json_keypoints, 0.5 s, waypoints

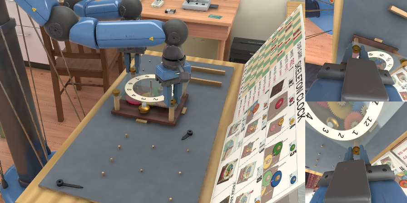R 607 -121 102, 0 0 -100, 71 71 0, 23. L 418 33 102, 0 0 -100, 99 13 0, 24. Base. Camera 823 -964 685, -26 79 -56, 95 31 0
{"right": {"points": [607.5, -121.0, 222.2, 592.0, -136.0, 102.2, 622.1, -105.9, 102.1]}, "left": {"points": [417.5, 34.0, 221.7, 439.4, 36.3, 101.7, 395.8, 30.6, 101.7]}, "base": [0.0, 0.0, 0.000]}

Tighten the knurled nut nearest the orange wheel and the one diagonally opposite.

{"right": {"points": [607.5, -120.9, 222.3, 597.8, -117.9, 102.3, 617.2, -122.8, 102.3]}, "left": {"points": [416.6, 33.8, 222.2, 423.0, 25.9, 102.2, 410.5, 41.5, 102.2]}, "base": [0.0, 0.1, 0.000]}
